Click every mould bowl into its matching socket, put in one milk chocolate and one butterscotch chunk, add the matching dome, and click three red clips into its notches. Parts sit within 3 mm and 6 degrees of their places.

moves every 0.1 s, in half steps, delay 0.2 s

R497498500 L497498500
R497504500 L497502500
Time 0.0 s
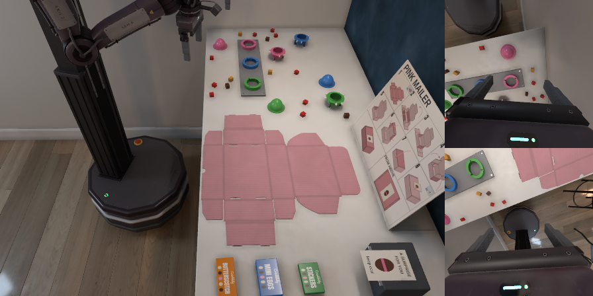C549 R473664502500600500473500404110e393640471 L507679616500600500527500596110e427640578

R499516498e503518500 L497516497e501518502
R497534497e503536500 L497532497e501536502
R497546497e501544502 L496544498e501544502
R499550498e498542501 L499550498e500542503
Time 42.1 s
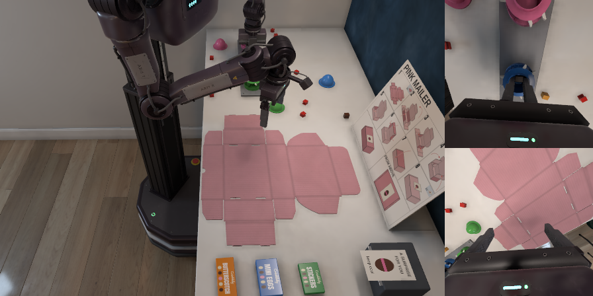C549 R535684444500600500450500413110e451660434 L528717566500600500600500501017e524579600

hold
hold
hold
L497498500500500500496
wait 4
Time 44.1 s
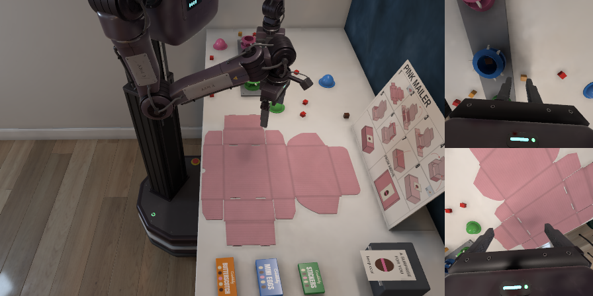C549 R536684444500600500450500413110e451660434 L548712556500600500598500483030e528583598

L499530498
L499516498
L497506500
hold
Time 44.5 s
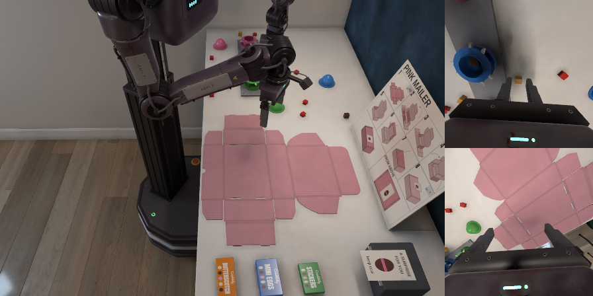C549 R535684444500600500450500413110e451660434 L549719555500600500598500481030e533587596

hold
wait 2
L497500500500498500500
L497506500
L497514500500498500500
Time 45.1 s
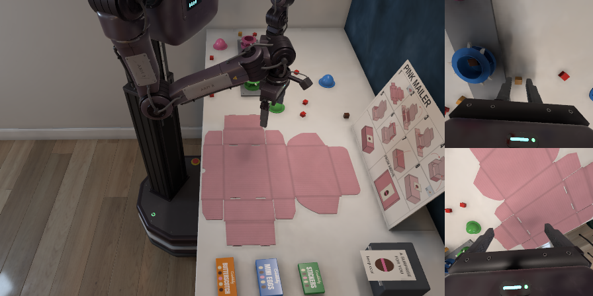C549 R535684444500600500450500413110e451660434 L549719555500600500598500482030e533588596

L497518500
L497514500
L497508500
L497504500
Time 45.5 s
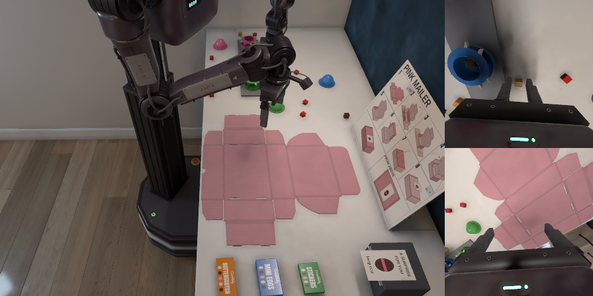C549 R535684444500600500450500413110e451660434 L549723555500600500599500483030e535590595

hold
hold
L499498498500500500485
hold
hold
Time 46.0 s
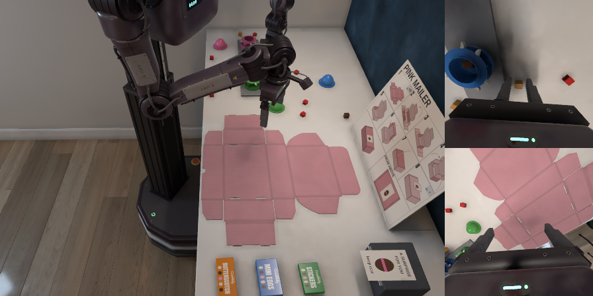C549 R535684444500600500450500413110e451660434 L549724555500600500599500483030e536590594

hold
hold
hold
L497498500
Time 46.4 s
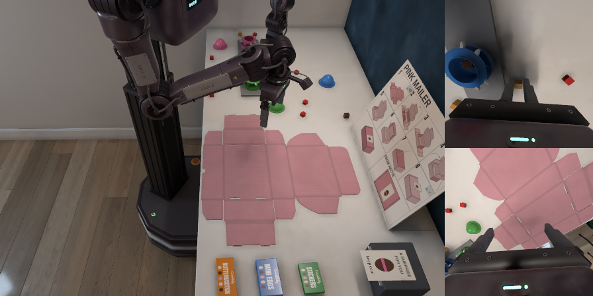C549 R535684444500600500450500413110e451660434 L549724555500600500599500483017e536590594

L497490500
L493476501
L482450507500496500500
L469430516500492500500e442450530
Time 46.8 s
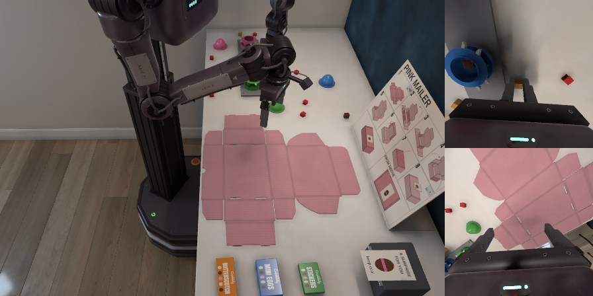C549 R536684444500600500450500413110e451660434 L548721555500600500599500483017e534589595

L443432529500486500500
L423450538500482500500
L420474541500482500500
L434492534499484498500
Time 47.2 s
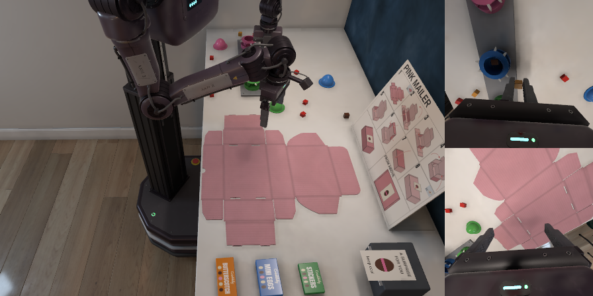C549 R535684444500600500450500413110e451660434 L535707563500600500600500494017e520576601

L460506521500490500500
L482512507
L493508501
hold
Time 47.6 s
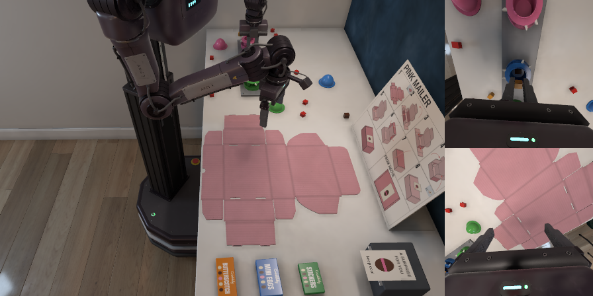C549 R535684444500600500450500413110e451660434 L528709566500600500600500500017e517572601

hold
hold
L497500500
hold
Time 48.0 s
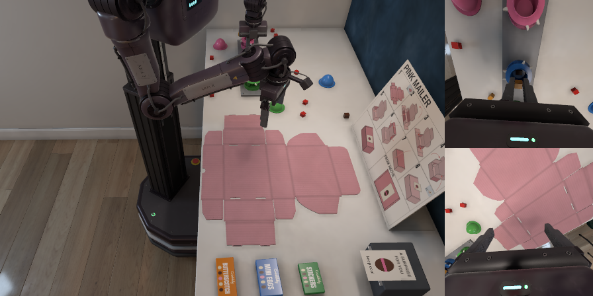C549 R535684444500600500450500413110e451660434 L528709567500600500600500500017e517572601

hold
hold
L499500498
L499504498
L497510500
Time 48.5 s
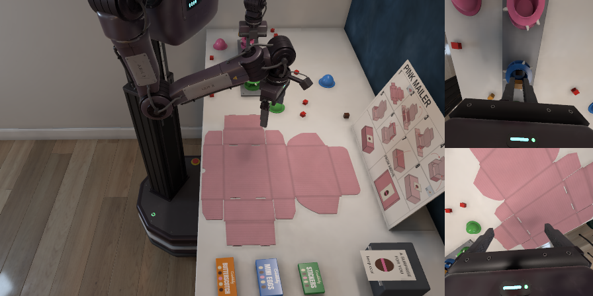C549 R535684444500600500450500413110e451660434 L528709567500600500600500500017e517573601

L497516500
L497522500
L499524498
L497522500
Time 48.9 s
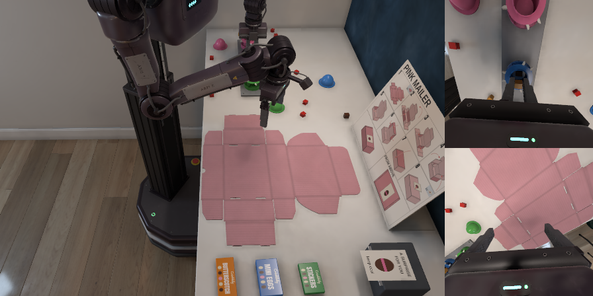C549 R535684444500600500450500413110e451660434 L528712567500600500600500500017e520576601

L497518500
L499514498
L499506498
hold
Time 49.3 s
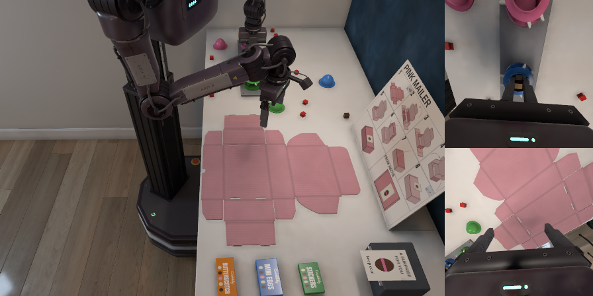C549 R535684444500600500450500413110e451660434 L528717566500600500600500500017e524579600

hold
L497498500500498500503
hold
hold
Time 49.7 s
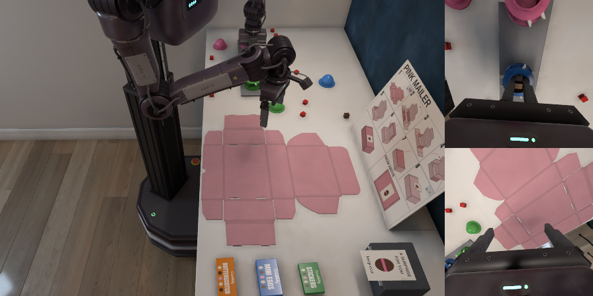C549 R535684444500600500450500413110e451660434 L528717566500600500600500501017e524579600

hold
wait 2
L499498498499500498496
hold
hold
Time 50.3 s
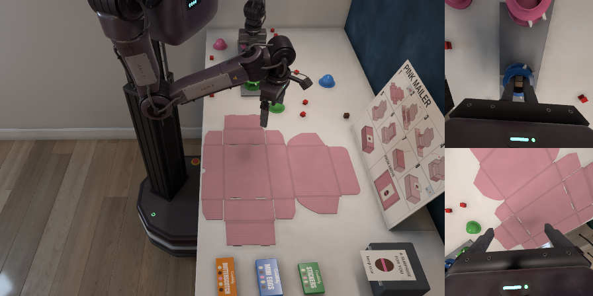C549 R535684444500600500450500413110e451660434 L528717567500600500600500501018e524579600

hold
hold
hold
L496494501
L497482500e481490505
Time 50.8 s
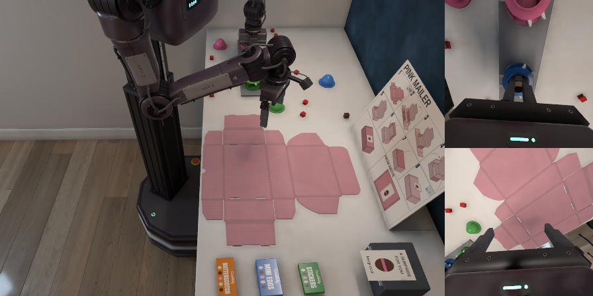C549 R535684444500600500450500413110e451660434 L528717566500600499600500501014e524579600

L503468495e468484508
L513458484502500499500e470482507
L533462467502500499522
L557480447
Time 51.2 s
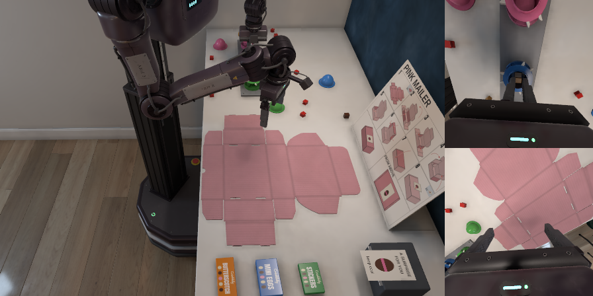C549 R535684444500600500450500413110e451660434 L530710564500600500600500501014e518575601

L574494430500498500500
L584498422
L585498418500498500500
L585498418
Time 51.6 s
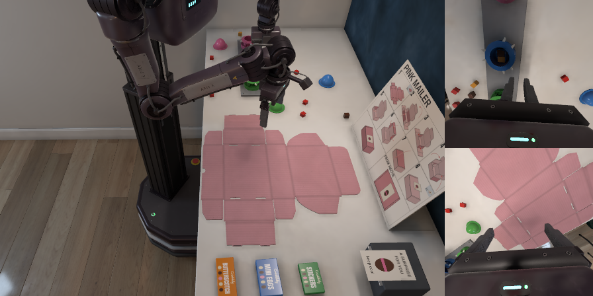C549 R536684444500600500450500413110e451660434 L545709551500600500600500502034e527583599

L585498418500498500500
L585498418
L585498418500498500500
L585498418e570530428
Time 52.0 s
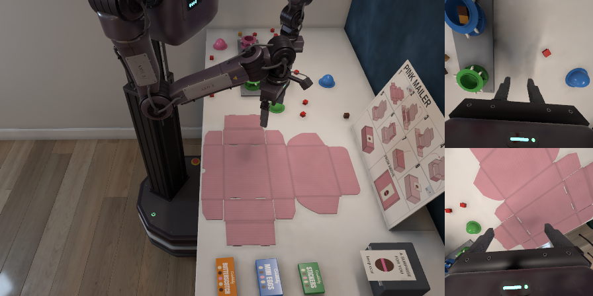C549 R535684444500600500450500413110e451660434 L564709533500600500600500504036e543594589

L585498418502498499500
L587498420502498499500
L584498420500498500500
L584498420
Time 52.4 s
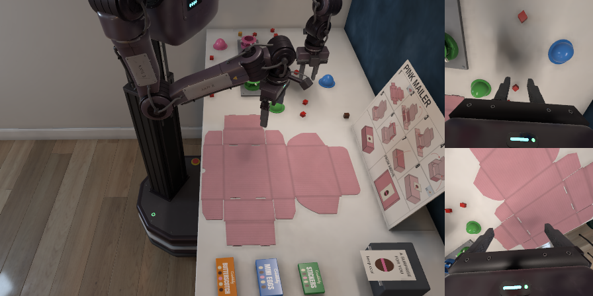C549 R536684444500600500450500413110e451660434 L584709515500600500600500505036e557600572

L584498420499498498500
L585496418500496497500e537512394
L578502427e530510389
L564508439
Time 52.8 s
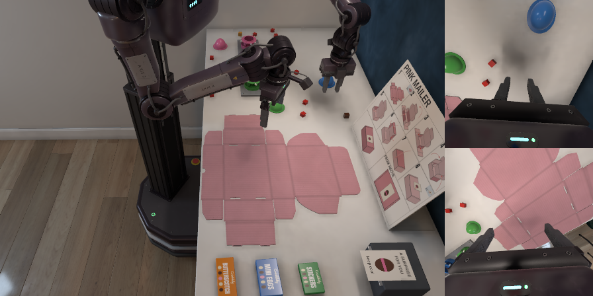C549 R535684444500600500450500413110e451660434 L603709497500600500600500507036e566604551

L542522460
L521540482
L507542496
L498530501
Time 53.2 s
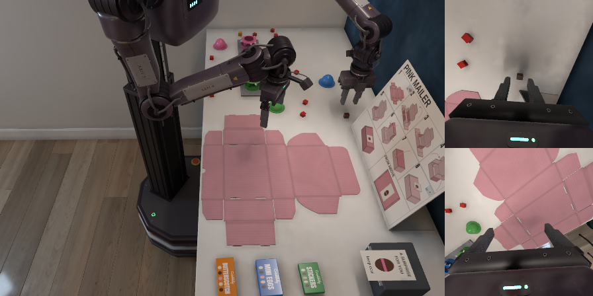C549 R535684444500600500450500413110e450660434 L614714487500600500600500508036e568608534

L497514500
L497504500500500500500
L497498500
hold
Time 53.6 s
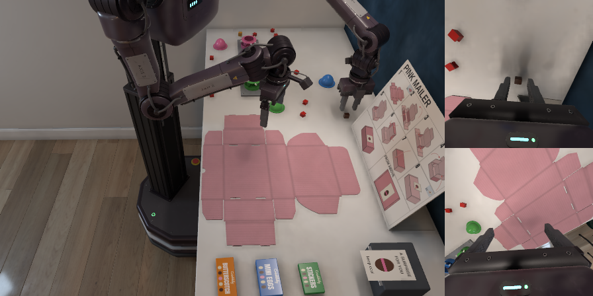C549 R535684444500600500450500413110e450660434 L614719487500600500600500508036e567611531

hold
L497498500
hold
hold
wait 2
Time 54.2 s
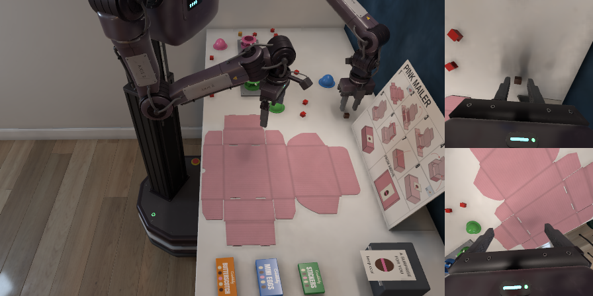C549 R535684444500600500450500413110e450660434 L614719487500600500600500508036e567611531

hold
L496496501
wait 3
L496500498500506500500
L496504498500512500500
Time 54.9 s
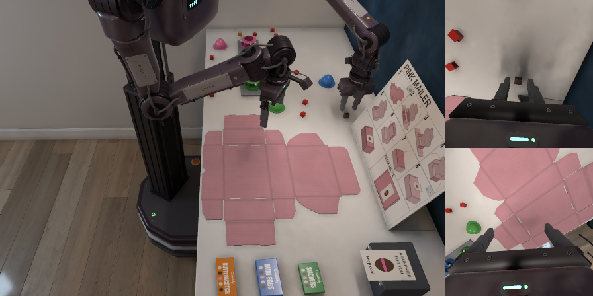C549 R535684444500600500450500413110e450660434 L614719487500600500600500508036e567611531

L496512498500510500500
L496518501500506500500
L496516501
L497508500
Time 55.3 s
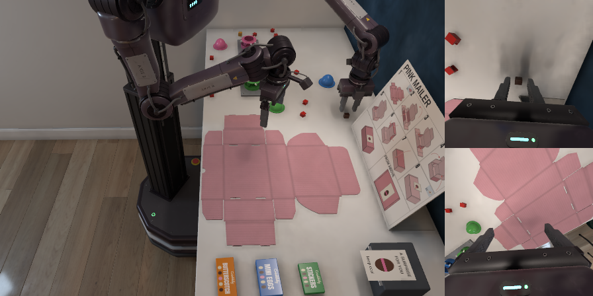C549 R535684444500600500450500413110e450660434 L614721487500600500600500501036e567612529

L496502501
L496500501500500500479
hold
hold
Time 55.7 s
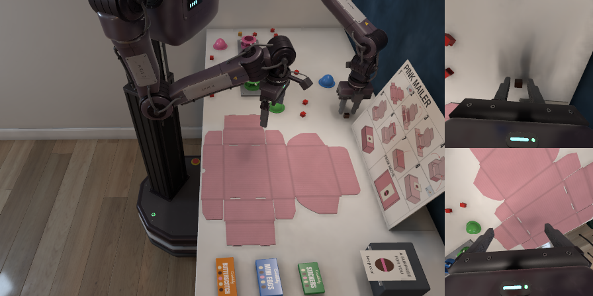C549 R535684444500600500450500413110e450660434 L614723487500600500600500500036e566613528

hold
hold
hold
L497496500
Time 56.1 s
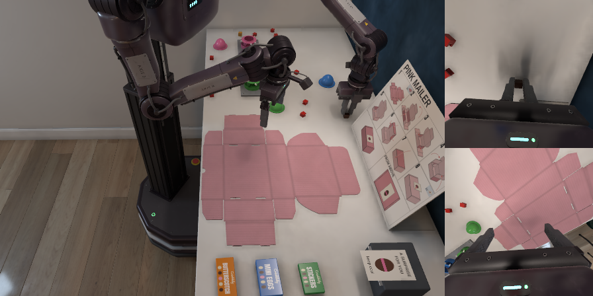C549 R535684444500600500450500413110e450660434 L614723487500600500600500501017e566613528

L496486501
L490472503500506500500
L473448512500524500500
L454426520500544500500
L435426531500564500500
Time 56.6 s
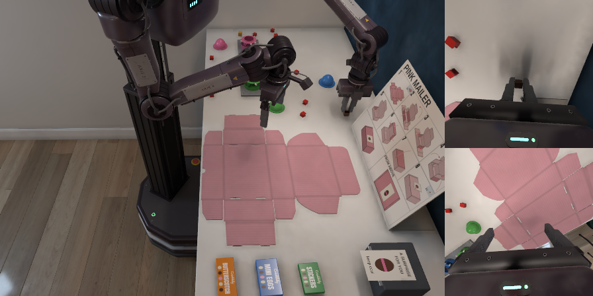C549 R536684444500600500450500413110e450660434 L611717488500600500600500492017e568609535

L420442538500580500500e497450578
L414468541500586500500e491458567
L414488541500588500500e485476560
L414498541500588500500e481486555
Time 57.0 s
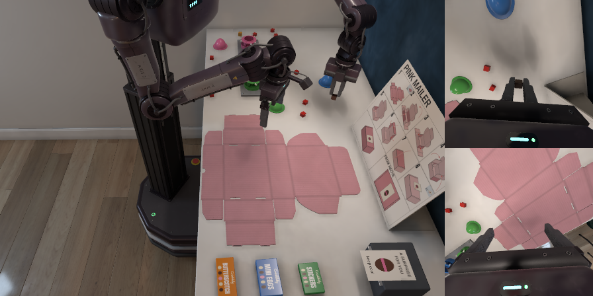C549 R535684444500600500450500413110e450660434 L594705497500600500575500434017e567598553

L414500541501588502500e482486547
L414498541501588502500e480486545
L414498541500588500500e478486545
L414500541500588500500
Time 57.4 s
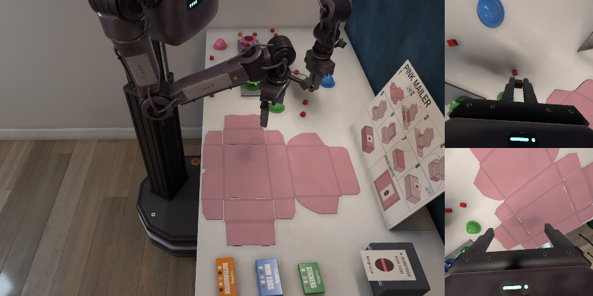C549 R536684444500600500450500413110e451660434 L578705505500600500526500403017e562595565

L416498539500588500500
L416500539500586500500
L416500539500586500500
L416498539501588502500
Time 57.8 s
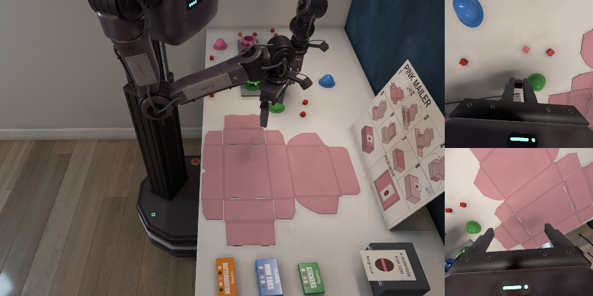C549 R535684444500600500450500413110e451660434 L559705514501600500460500408017e556593575

L415498542501588502500
L414500541498586501500
L416500539498586501500e448502544
L427502535500576500500
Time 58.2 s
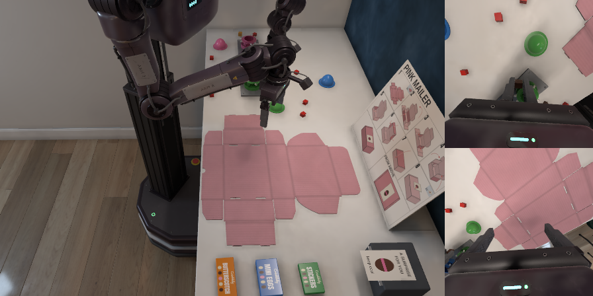C549 R535684444500600500450500413110e451660434 L541705524500600500412500452017e548592585

L441508529500562500500
L464514517500540500500
L482516507500518500500
L494510502
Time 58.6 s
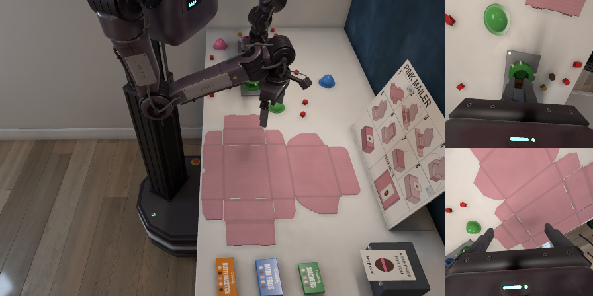C549 R535684444500600500450500413110e451660434 L528707530500600500400500496017e541592591

L497504500
hold
hold
hold
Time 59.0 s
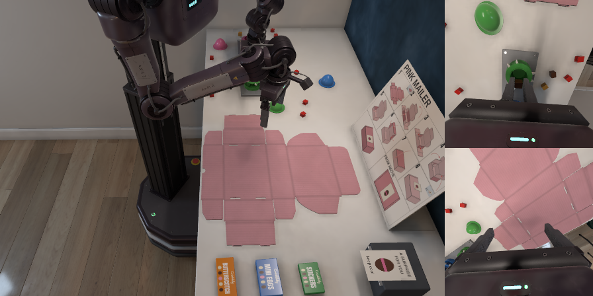C549 R536684444500600500450500413110e451660434 L528709530500600500400500499017e541593590

hold
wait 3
L497500497
hold
L499498498
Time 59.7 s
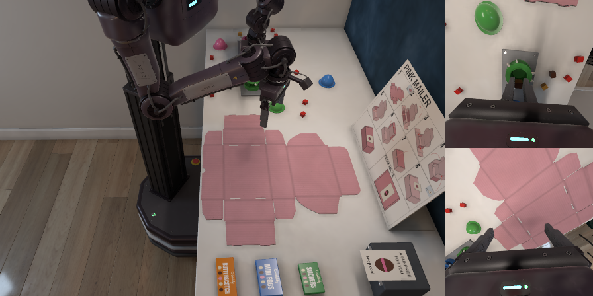C549 R535684444500600500450500413110e451660434 L528709530500600500400500499017e541593590

hold
hold
L497502500
L497504500502502499500
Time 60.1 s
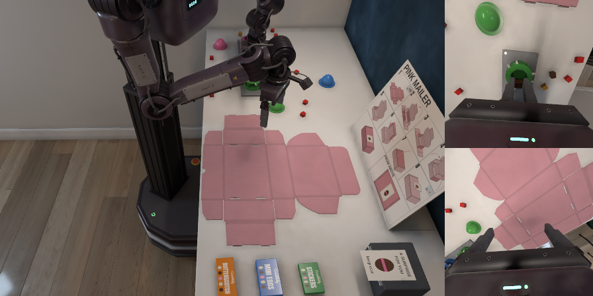C549 R535684444500600500450500413110e451660434 L528709530500600500400500498017e541593590

L497510500
L498518501
L499522498
L497522500
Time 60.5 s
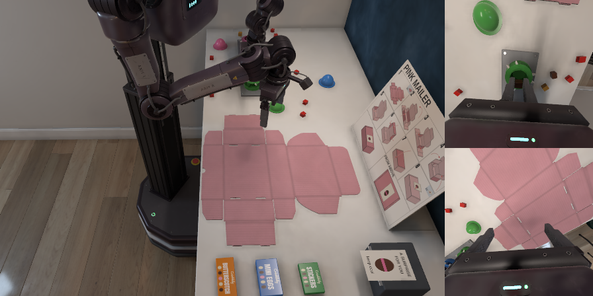C549 R535684444500600500450500413110e451660434 L528711530500600501400500499017e543594589

L497522500
L497520500
L497512500
L499506498
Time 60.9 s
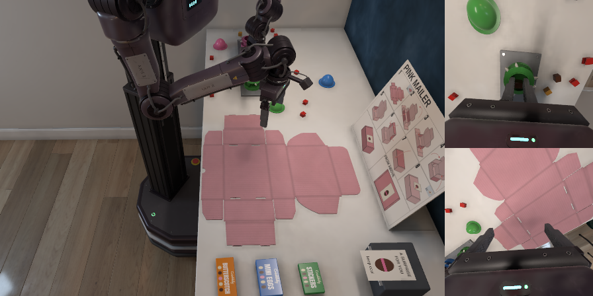C549 R535684444500600500450500413110e451660434 L528717530500600501400500499017e546597586

hold
hold
hold
L497498500500500500503
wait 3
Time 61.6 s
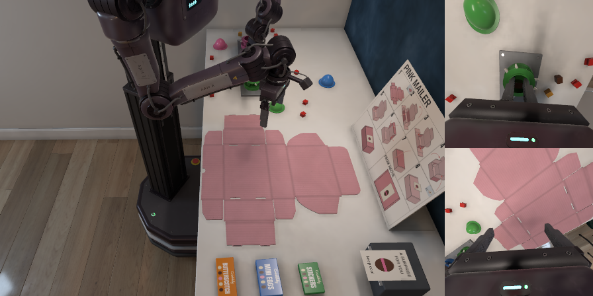C549 R535684444500600500450500413110e451660434 L528717530500600500400500499017e546597586

hold
hold
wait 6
L498498501499500498496
hold
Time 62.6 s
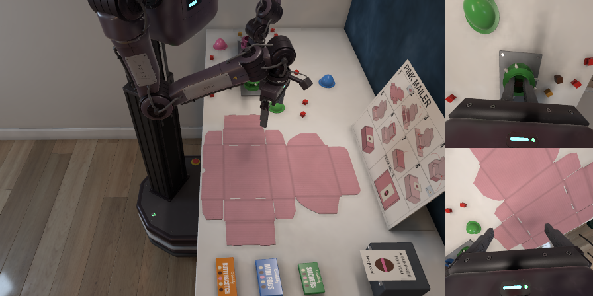C549 R535684444500600500450500413110e451660434 L528717530500600500400500499018e546597586

hold
L497498500
L496492498
L496478498
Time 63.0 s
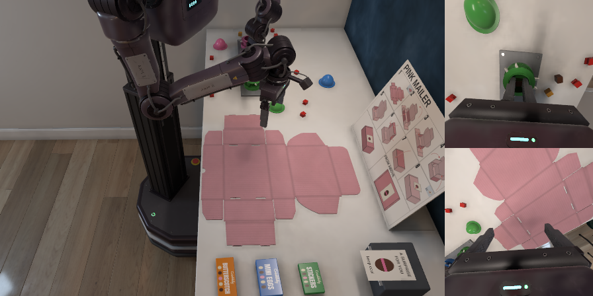C549 R535684444500600500450500413110e451660434 L528717530500600500400500499014e546597586

L498464494500508500500
L495454488500522500500
L496460483500530500522
L496480483500528500500
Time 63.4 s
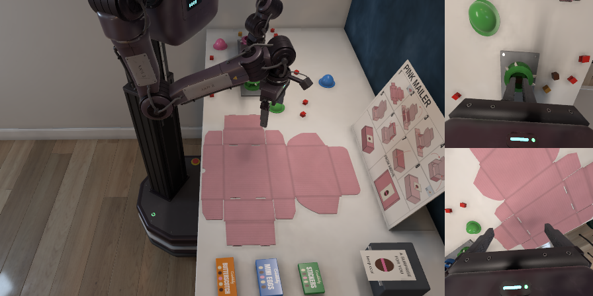C549 R535684444500600500450500413110e451660434 L528710529500600500400500507014e543594589

L497496487500520500500
L498500494
L497500500502502499500
hold
